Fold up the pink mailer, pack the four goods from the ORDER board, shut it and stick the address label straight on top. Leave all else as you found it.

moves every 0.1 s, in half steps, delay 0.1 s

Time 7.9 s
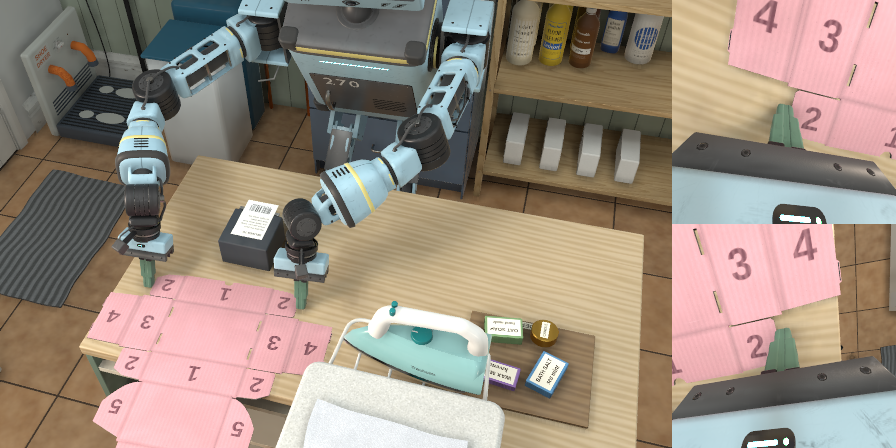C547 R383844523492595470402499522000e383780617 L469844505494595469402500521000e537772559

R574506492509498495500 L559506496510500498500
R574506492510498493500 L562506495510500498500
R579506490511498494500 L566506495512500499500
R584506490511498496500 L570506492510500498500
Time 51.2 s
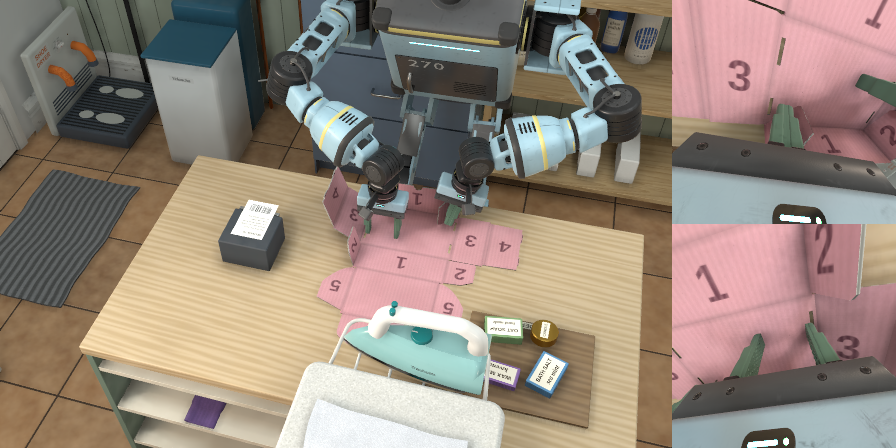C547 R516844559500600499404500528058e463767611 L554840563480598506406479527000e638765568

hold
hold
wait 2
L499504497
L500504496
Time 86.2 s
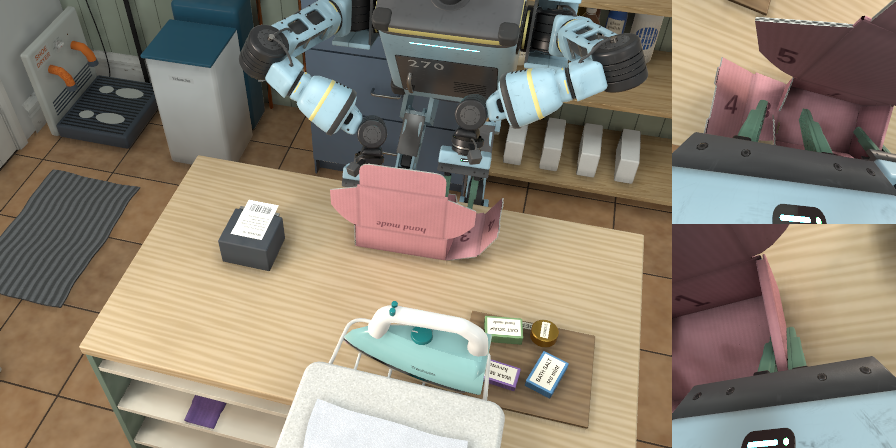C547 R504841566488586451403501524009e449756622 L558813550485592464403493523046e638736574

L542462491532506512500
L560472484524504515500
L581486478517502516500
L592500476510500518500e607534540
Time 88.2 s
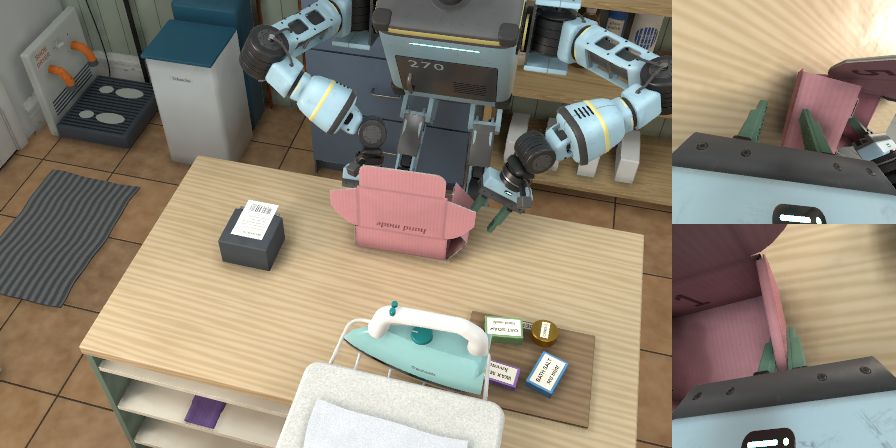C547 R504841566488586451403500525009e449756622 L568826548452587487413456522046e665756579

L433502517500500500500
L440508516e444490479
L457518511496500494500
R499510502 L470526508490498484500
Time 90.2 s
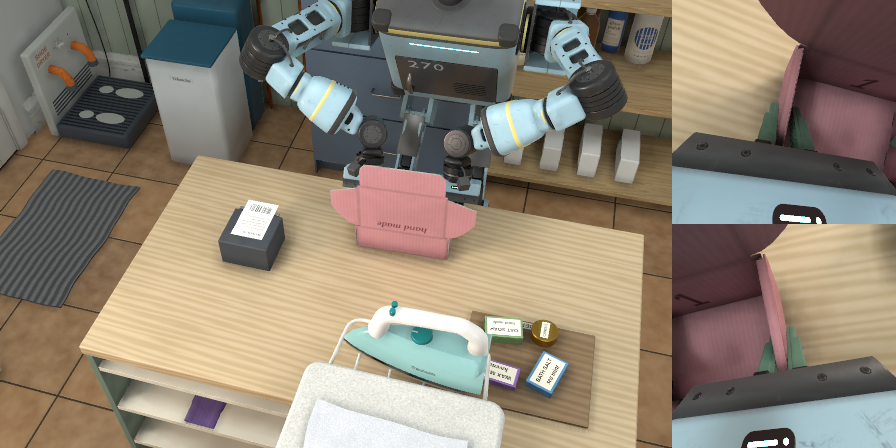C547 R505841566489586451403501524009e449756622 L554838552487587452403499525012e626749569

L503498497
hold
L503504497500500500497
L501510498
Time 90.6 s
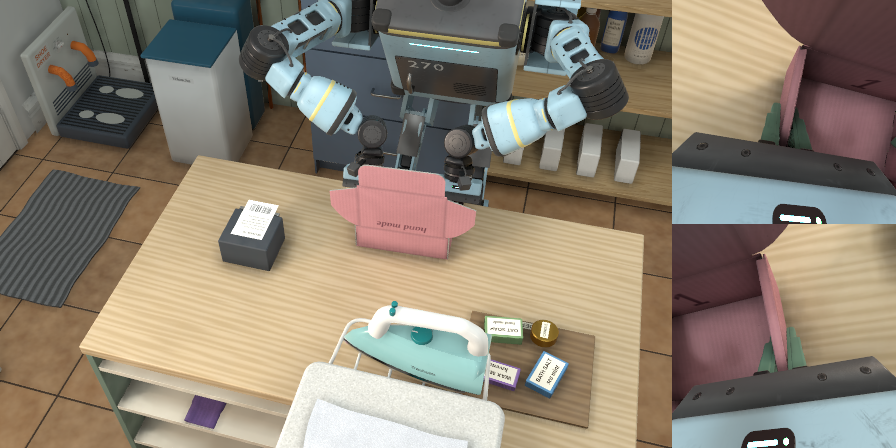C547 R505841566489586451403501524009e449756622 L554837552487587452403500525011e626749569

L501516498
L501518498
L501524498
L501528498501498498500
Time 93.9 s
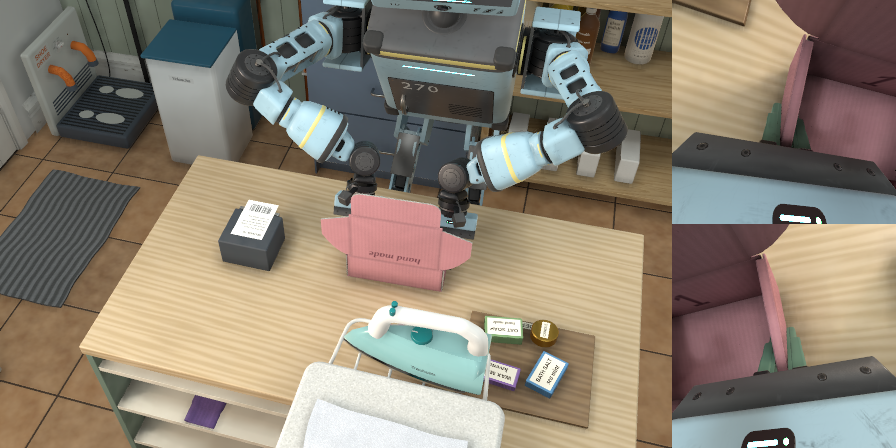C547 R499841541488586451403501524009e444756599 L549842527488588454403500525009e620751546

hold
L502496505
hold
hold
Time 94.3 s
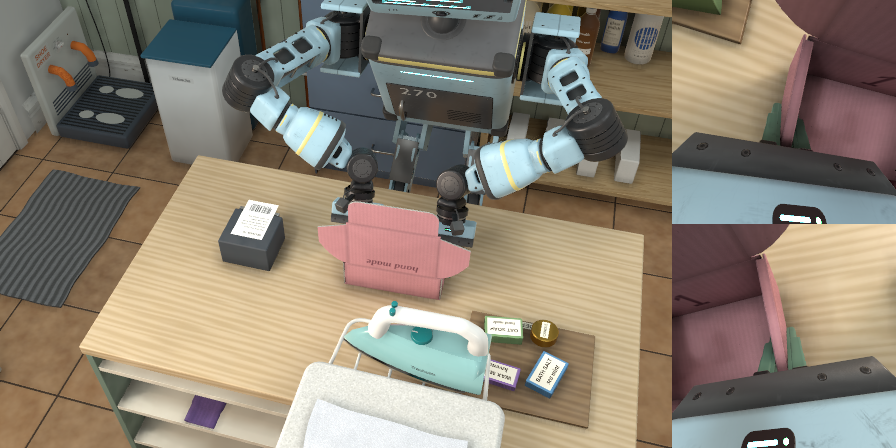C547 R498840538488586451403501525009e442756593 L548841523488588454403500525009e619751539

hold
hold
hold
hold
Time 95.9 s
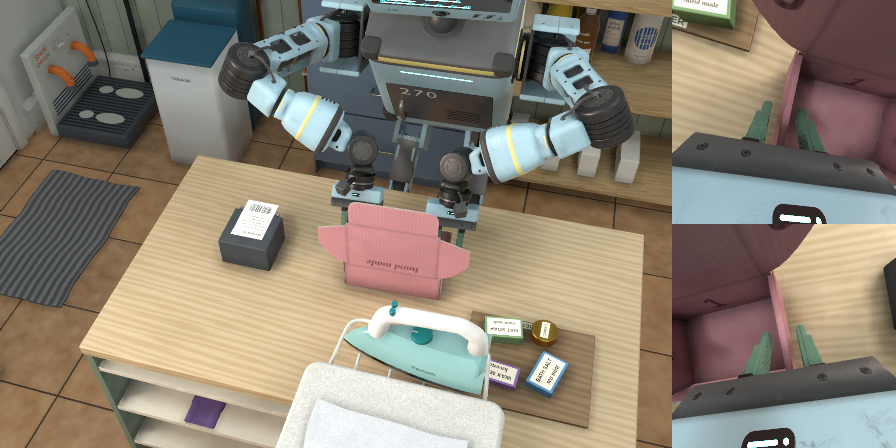C547 R499827541488586451403501524034e441749596 L549828526488588453403500525034e622744541

R473436525517486501500 L565452484503504499500e587486520
R460458524525480503500 L587484463503506499500e612518521
R452464522529476504500 L596500449505506498500e610534524
R450460519527476504500 L589502440505506498500e602542527
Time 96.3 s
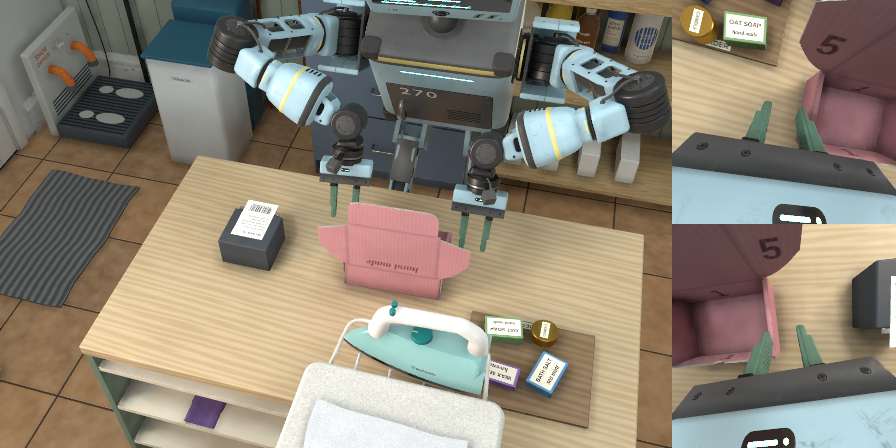C547 R492814546491592462401496513034e435739606 L565819522487589456404500528034e640740546

R445450514525474503500e472496542 L575504427503506497500
R439436507522472504500e472510538 L564504413503506497500
R438426500521472503500 L550506406503506497500
R440418492516474503500 L541506402503506499500
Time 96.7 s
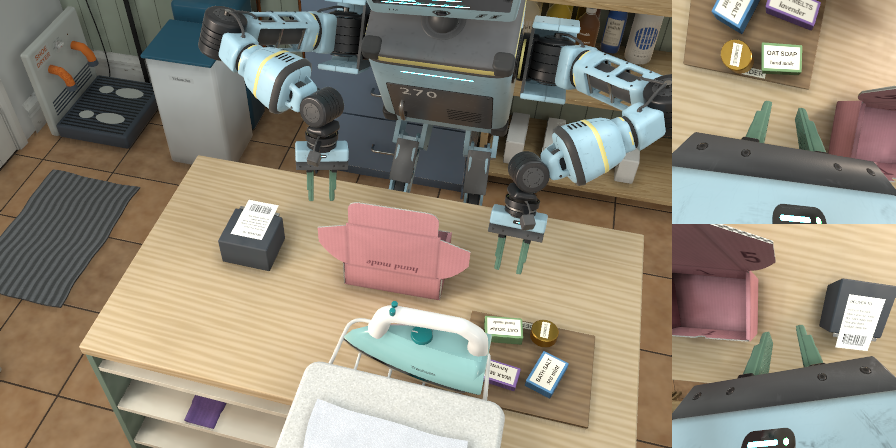C547 R479802548495597478401493492034e429738615 L581820505486590459405500533034e657747552

R442414487514474504500e493502510 L537506400503506499500
R450424490512476503500 L538508399503506499500
R469458495506486501500 L534508397503506499500
R490488498502496501500 L534506401503506499500
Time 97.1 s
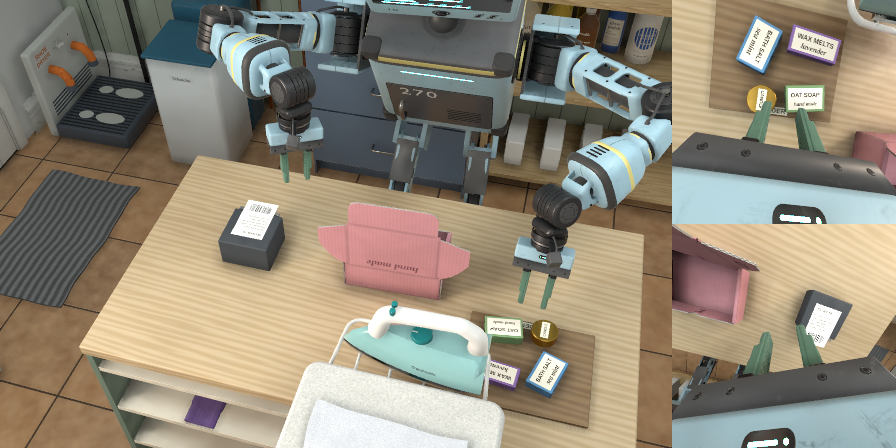C547 R468785546497599486404493474034e427738619 L589822483485592463407500537034e657751550

L534506408503506497500
L530506421503506499500
L516504450
L507500475
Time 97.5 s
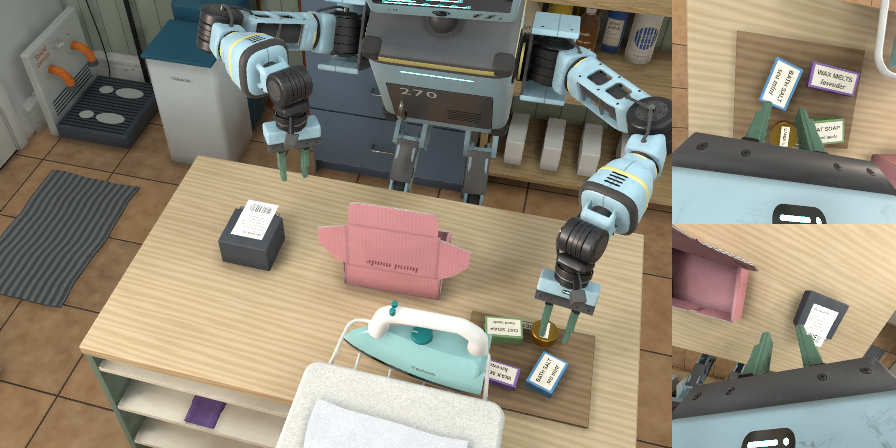C547 R468784546497599487404493473034e427738619 L596823465484593466409499540034e649756546

hold
L501500498
hold
hold
L496524494501500498539
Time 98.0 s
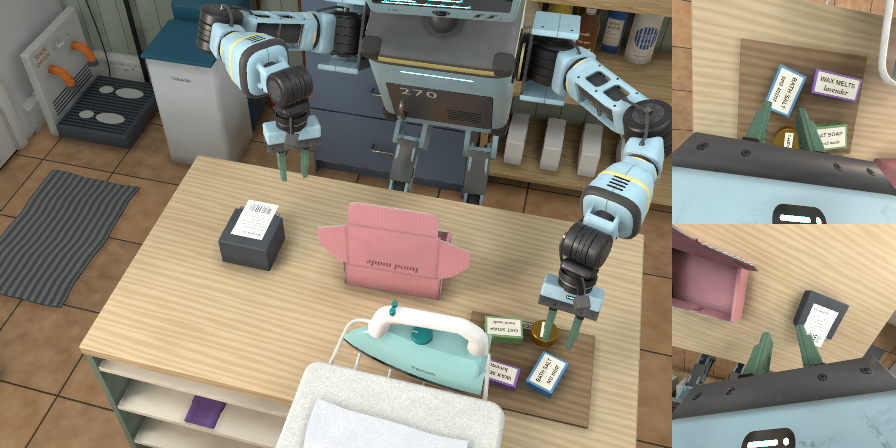C547 R468784546497599486404493473034e427738619 L597823463484593466409500541034e648757545

L493546486e475518488
L490554482500500500500
L492546483
L493542486
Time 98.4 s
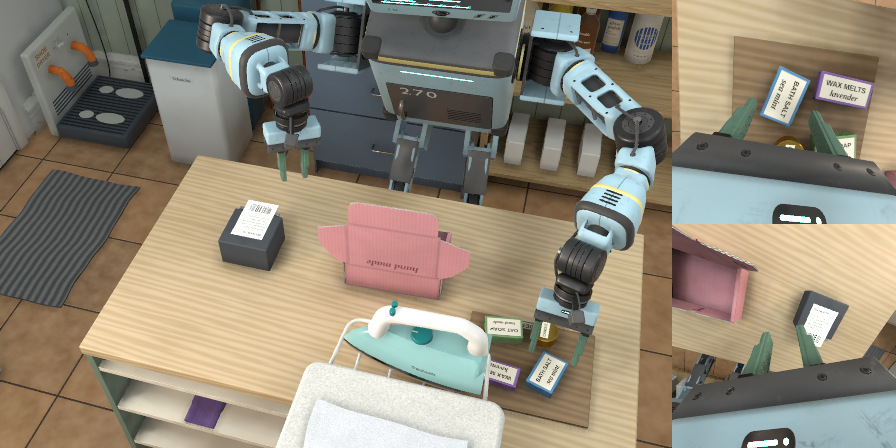C547 R468784546497599486404493474034e427738619 L595833460485593466409500541073e642762542

L492534488
L494530489
L496526489
L498516495
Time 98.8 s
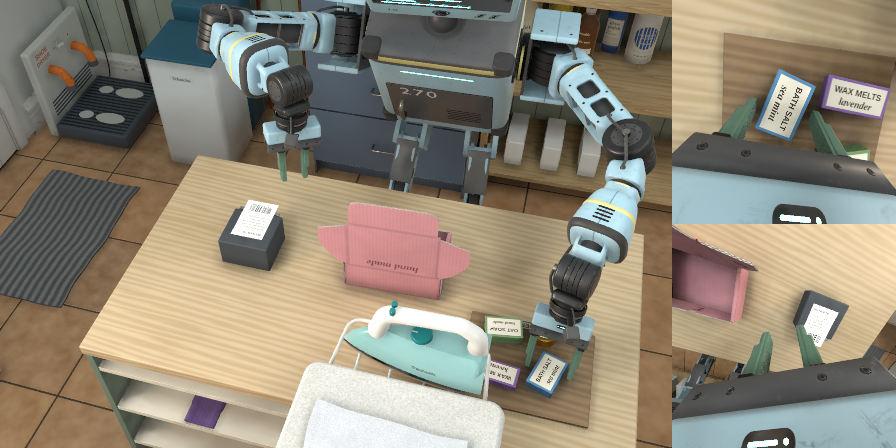C547 R468784546497599486404493474034e427738619 L594840457485593466409500541073e638767541

hold
L500500500
hold
L500502500500500500497
L500504500500500500496
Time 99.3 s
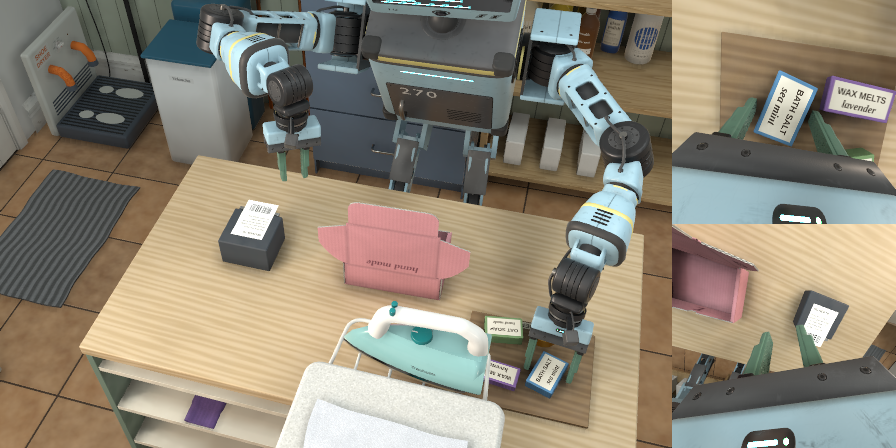C547 R468784546497599486404493474034e427738619 L594841457485593466409500541073e638767541

L500504500500500500497
hold
L500502500500500500497
hold
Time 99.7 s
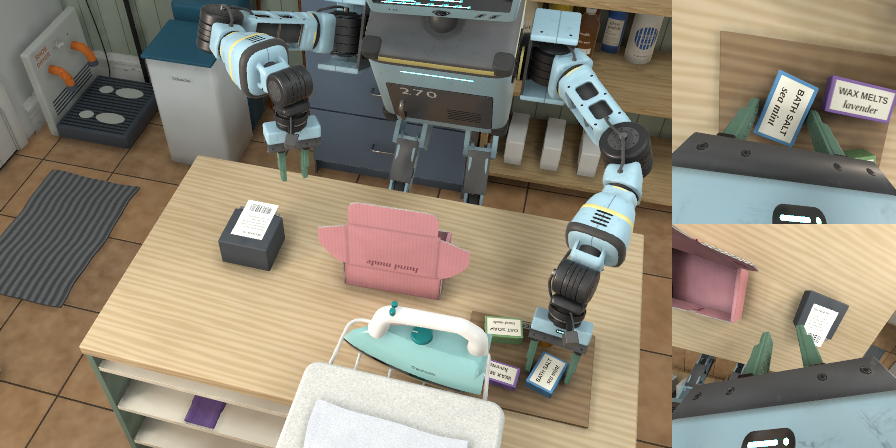C547 R468784546497599486404493474034e427738619 L594841457485593466409500541064e638768541

L500500500500500500497
hold
L500500500500500500497
L500500500
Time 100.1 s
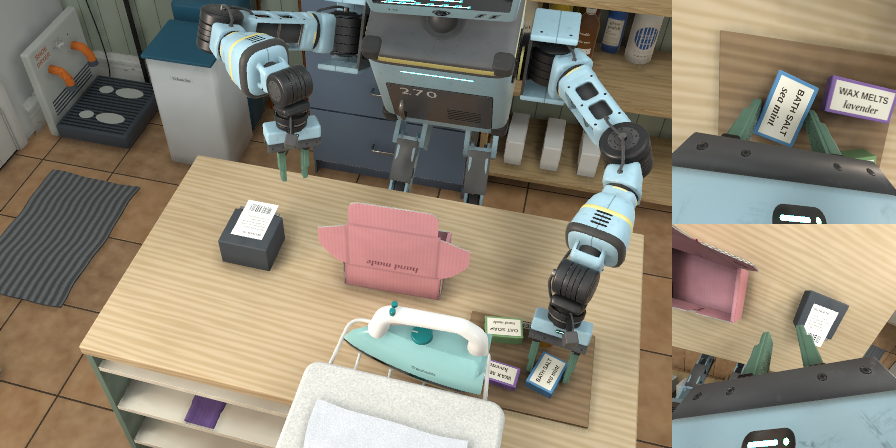C547 R468784546497599486404493474034e427738619 L594842457485593466409500541061e638768541

L500500500500500500497
L501494503
L505466513
L512434526500500500497
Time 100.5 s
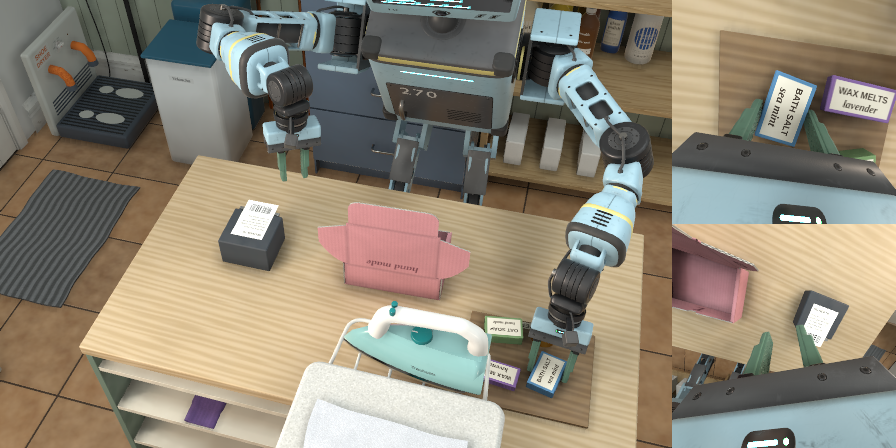C547 R468784546497599486404493474034e427738619 L594841457485593466409500541057e638768541

L514416542500498500500
Re500500500 L510416555e555438528
L493436574500496500500
L475462588
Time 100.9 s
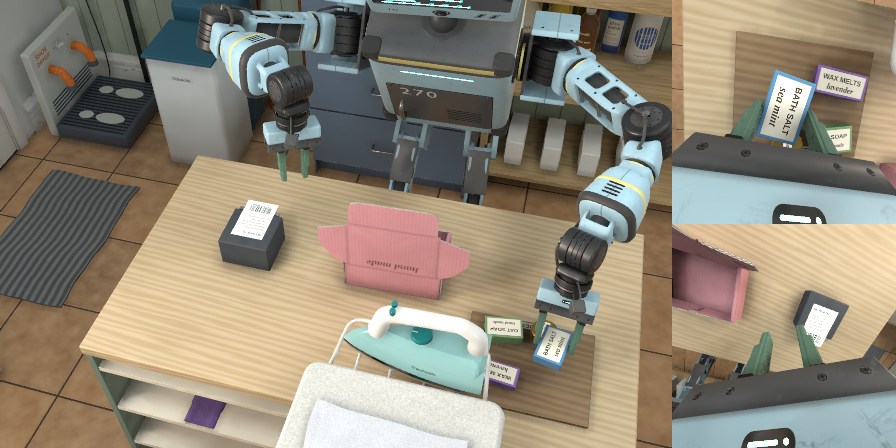C547 R468784546497599486404493473034e427738619 L596825466485593465408500540057e649757545

L461482594503496499500
L455494594503494499500
R500500500 L454498595
L454498595500496500500
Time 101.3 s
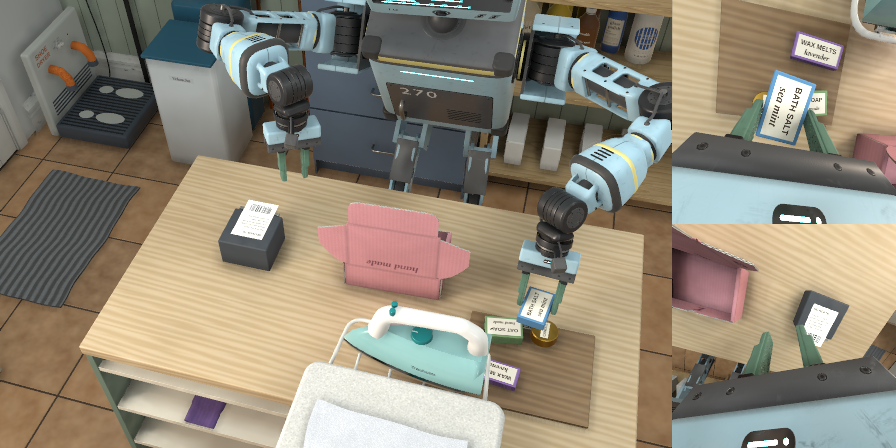C547 R468784546497599486404493474034e427738619 L588820485487593465407500536057e655750550

L451498596500496500500e495480502
L449498596500496500500e484480497
L445498591502496501500e471482491
L437500583502496501500e452478485
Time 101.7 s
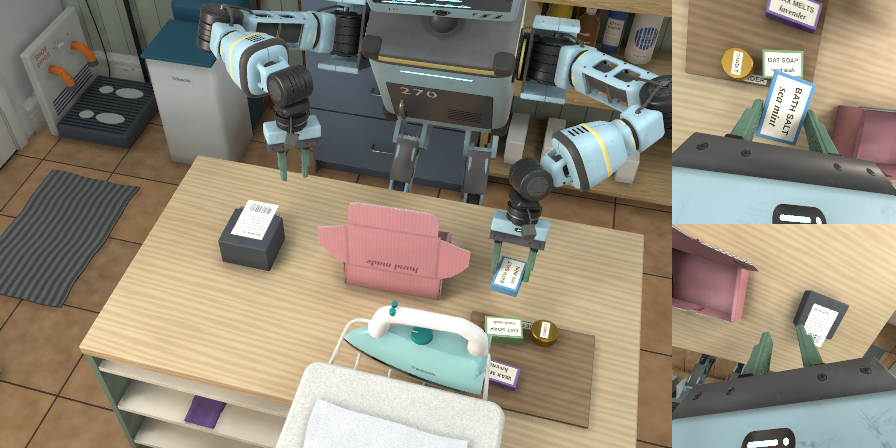C547 R468784546497599486404493473034e427737619 L578819506488592464406500534057e654746550

L423500566500496500500
L409500550500496500500
L402500536502496501500
L397500527502496501500
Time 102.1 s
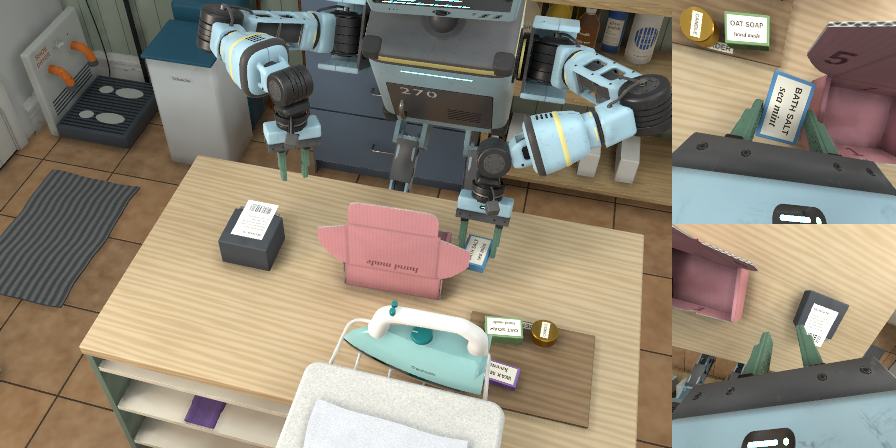C547 R468784546497599486404493474034e427737619 L561819521489592464405500531057e640742546

L396500525e391492487
L396500525500496500500
L396498525500496500500
L397500523500496500500
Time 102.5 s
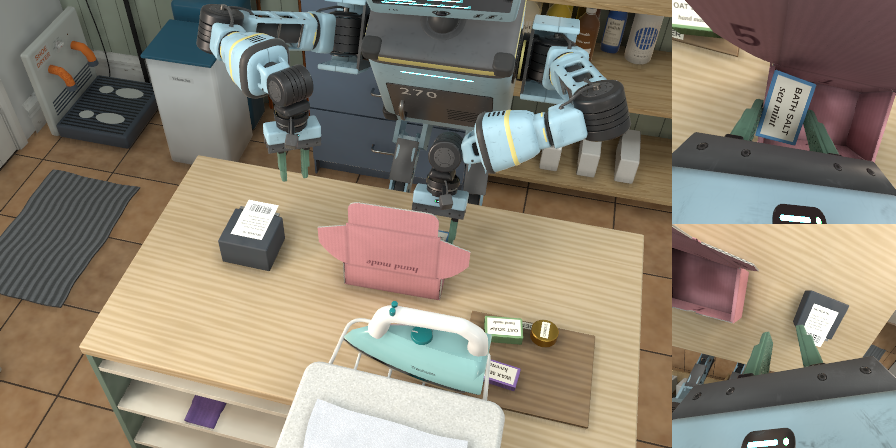C547 R468784546496599486404493473034e427738619 L539819526490593464404500528057e617741542

L399502524500496500500
L404506522
L433536516499498502500
L464566507e451536506
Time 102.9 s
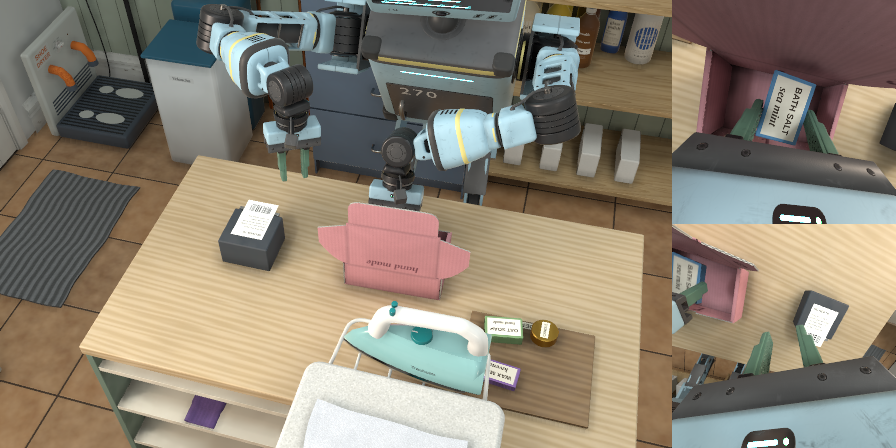C547 R468784546497599486404493474034e427738619 L517820531491593464403501525057e595745544

L486584502
L494582499
L498560499
L497532501
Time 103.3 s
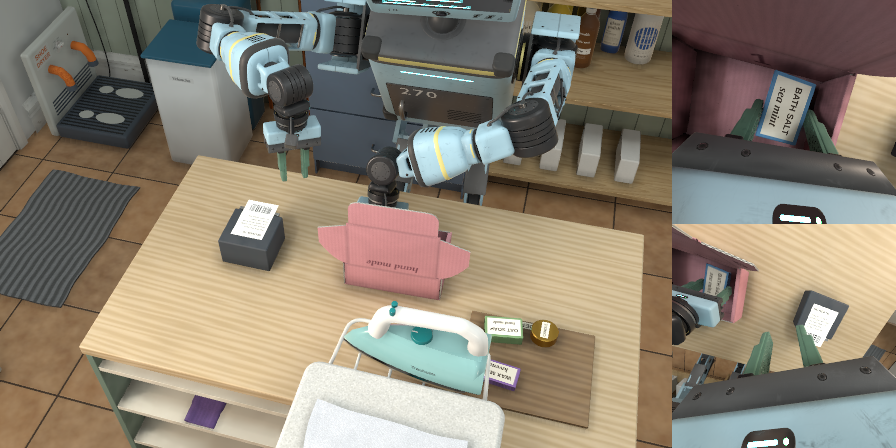C547 R468784546497599486404493474034e427738619 L511836532491593464403500524057e587754544

L497520501
L497516501
L500510500
L500502500
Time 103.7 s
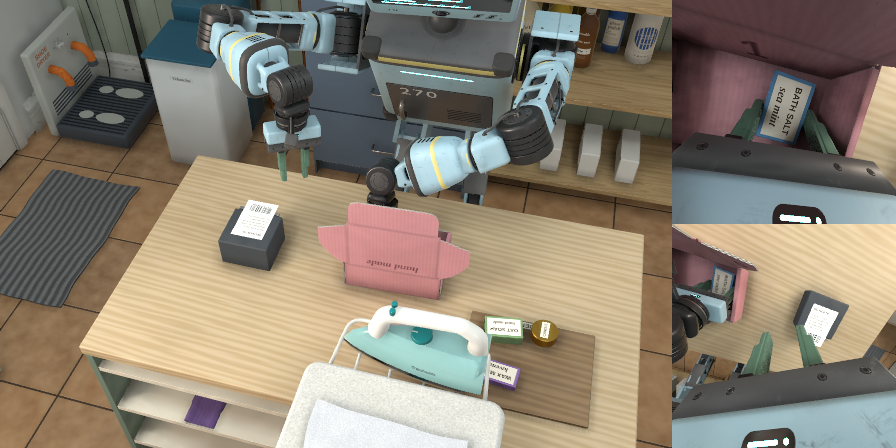C547 R468784546497599486404493474034e427738619 L511842532491593464403500525057e585758544

hold
hold
L500502500501500498511
hold
L500500500
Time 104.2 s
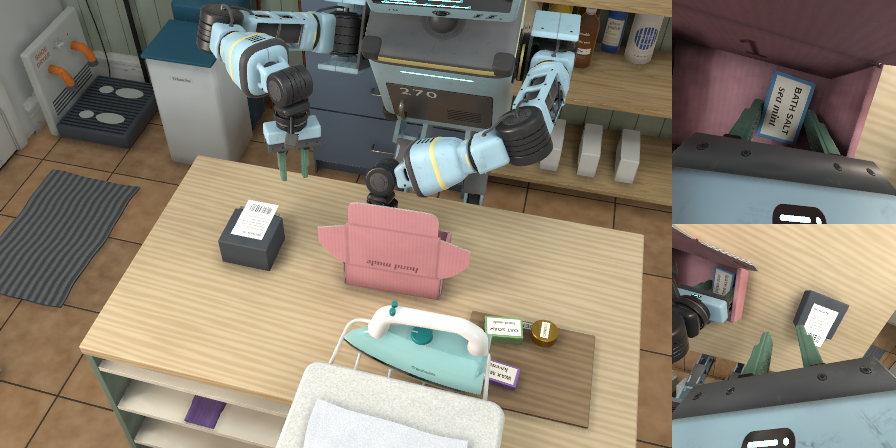C547 R468784546497599486404493474034e427738619 L511842532491593464403500525066e585758544

hold
hold
hold
L503476499
L505434498
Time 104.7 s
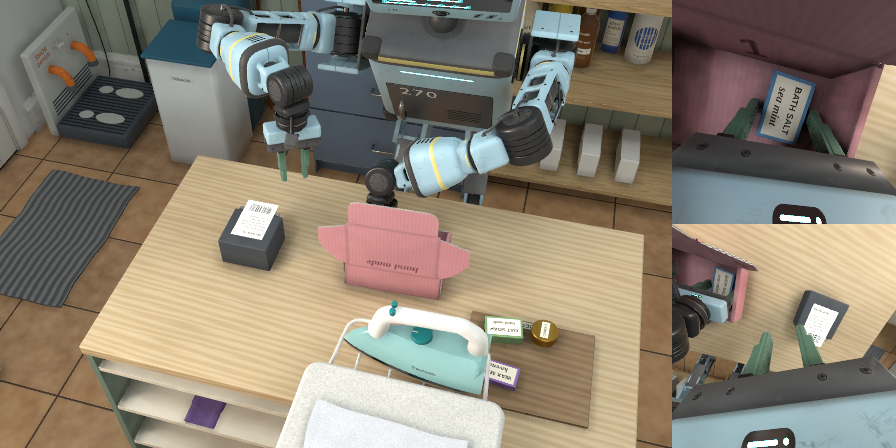C547 R468784546497599486404493474034e427738619 L511842532491593464403500525068e585758544

L510404498
L516398499
L536420493504492502500
L568460485508480502500e566466491
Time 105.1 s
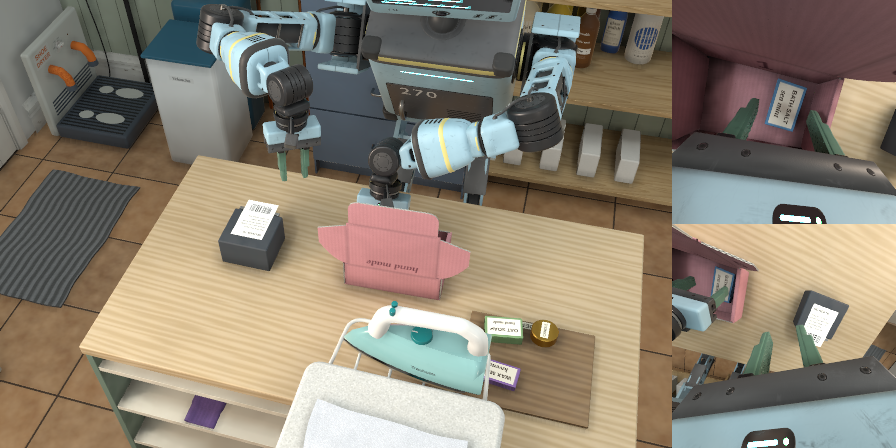C547 R468784546497599486404493474034e427738619 L513824532491593464403500524068e590748544

L594490482510472502500
L604500480512468503500
L605502478512468503500
L605502478512468503500
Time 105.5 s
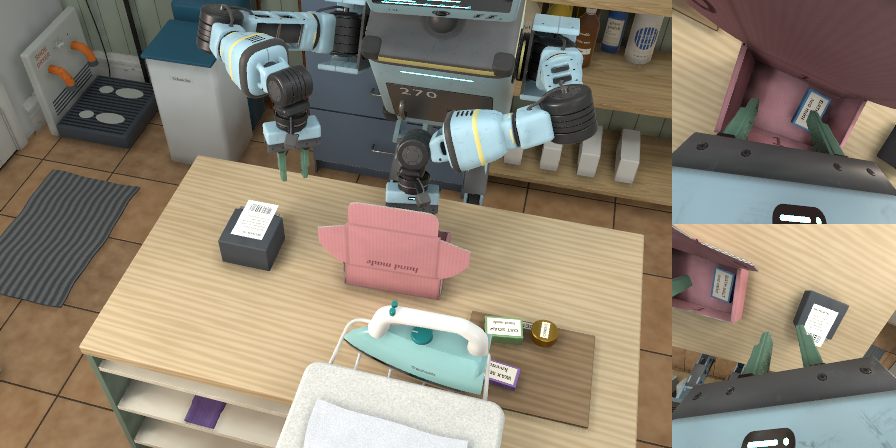C547 R468784546497599486404493473034e427738619 L531819528495595469400497506068e607743542

L605502478512470503500e593496503
L603500477513470501500e591498509
L602500470513468501500e592508511
L596504458512468503500e580514513
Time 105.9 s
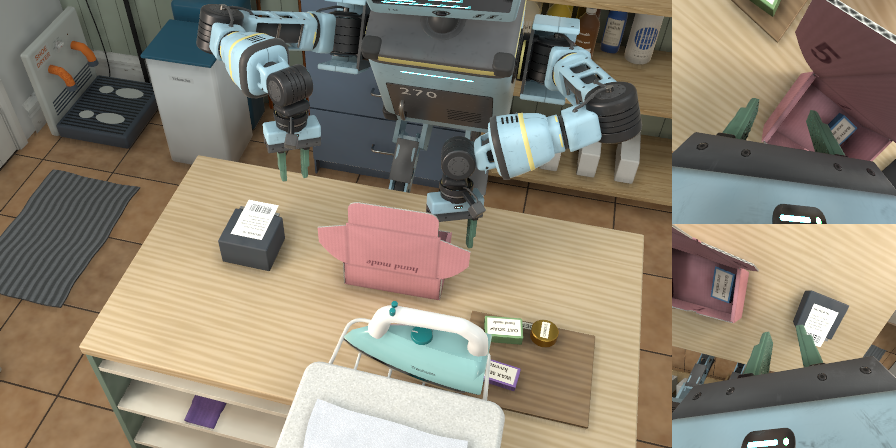C547 R468784546497599486404493473034e427738619 L554819524499597477402494482068e628743543

L585506444512468503500
L576506430512468503500
L566508423512468503500
L562506418510468502500
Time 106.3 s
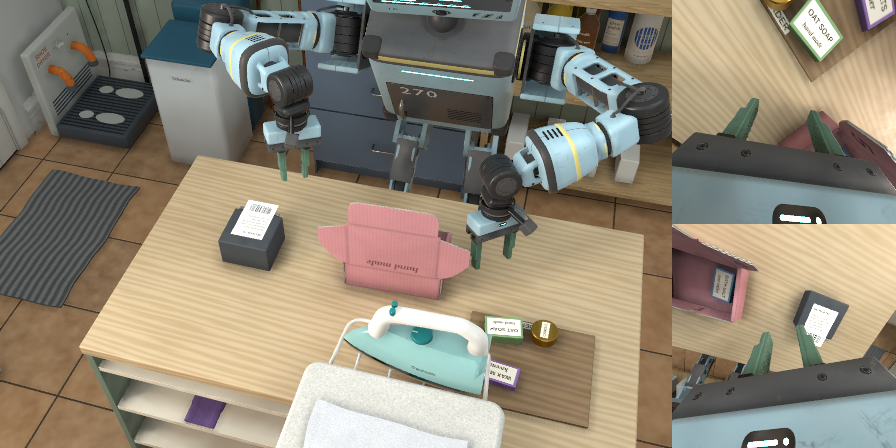C547 R468784546497599486404493474034e427737619 L573820512501599486409495458068e643747545

L559506415510470502500
L558506412510470502500e495516496
L556506418510472502500e483516490
L551506422510472502500e480520491
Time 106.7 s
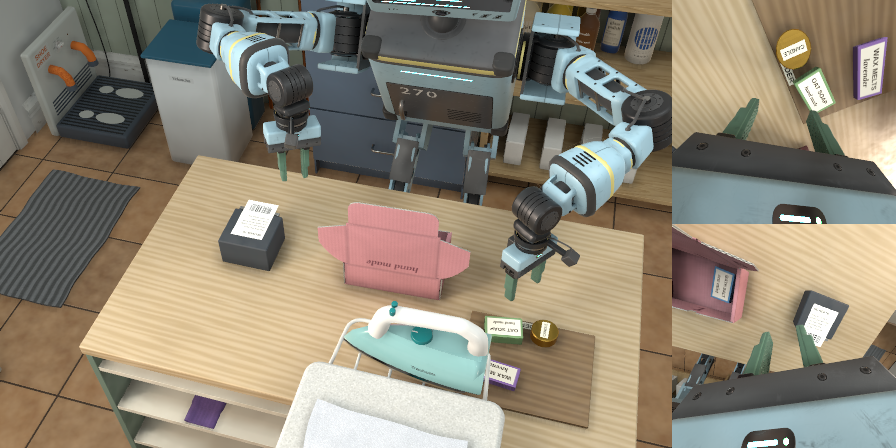C547 R468784546497599486404493474034e427737619 L587822494501600494422497438068e645751545

L540504441507478503500e478514490
L523504464504488502500e486508496
L509502484
L503498495498498499500
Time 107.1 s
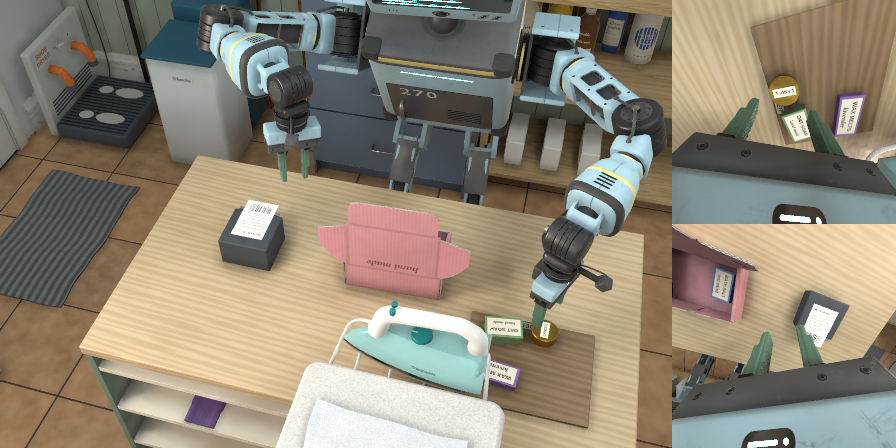C547 R468785546497599487404493473034e427738619 L596823482499600501432500426068e641755543

hold
hold
hold
L501524498
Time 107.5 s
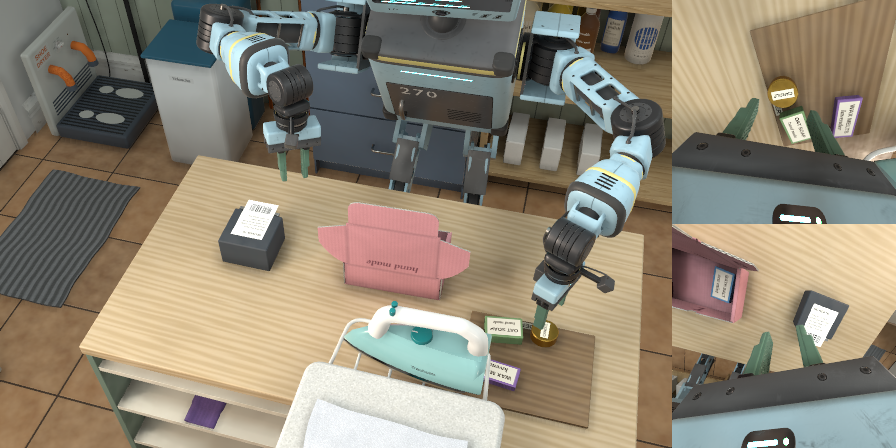C547 R468784546497599486404493473034e427737619 L596823481500600500433500426068e641755543

L502548496
L500556496
L499550497
L500544500
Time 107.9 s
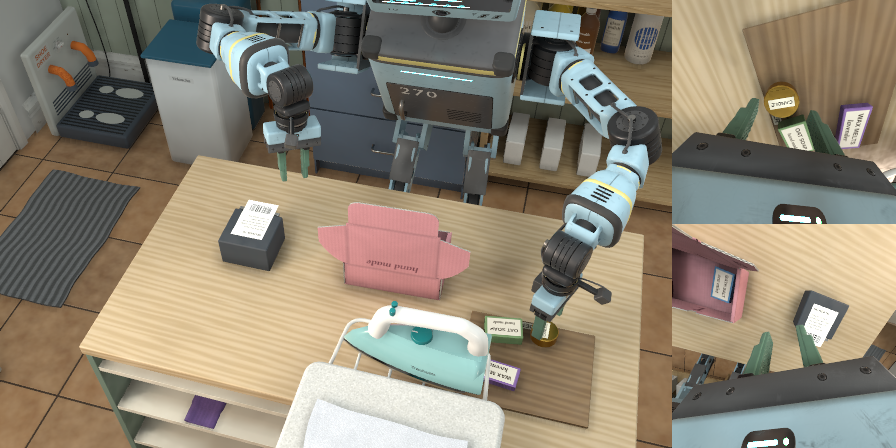C547 R468784546497599486404493474034e427737619 L596834480500600500433500426068e640760542

L500538500
L500534500
L501530498
L501518498
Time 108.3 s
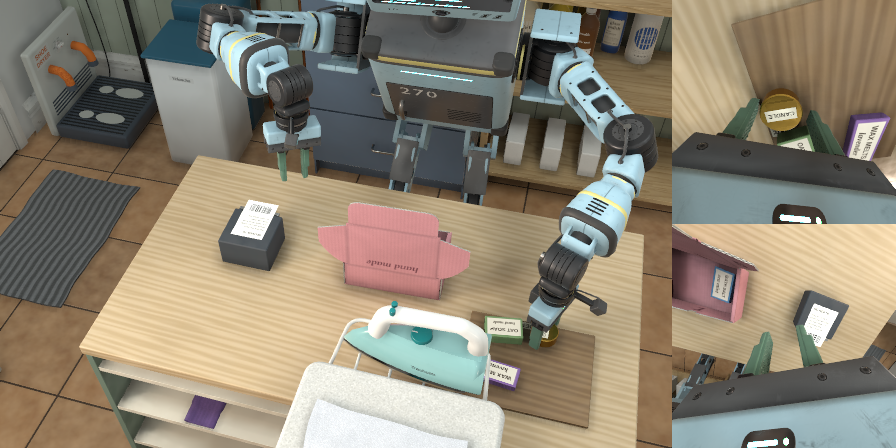C547 R468784546497599486404493474034e427737619 L596841480500600500433500426068e639763541

hold
hold
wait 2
L500500500500500500497
hold
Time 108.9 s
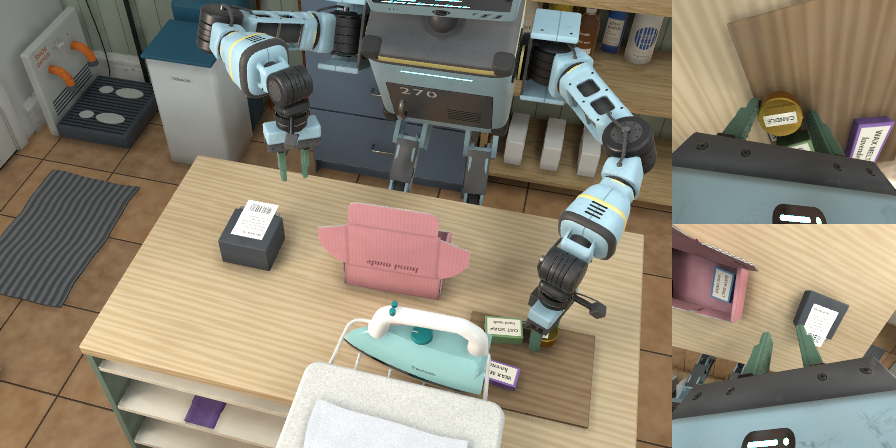C547 R468784546497599486404493474034e427737619 L596842480500600500433500426067e638765541

L500500500500500500497
hold
L500500500500500500497
hold
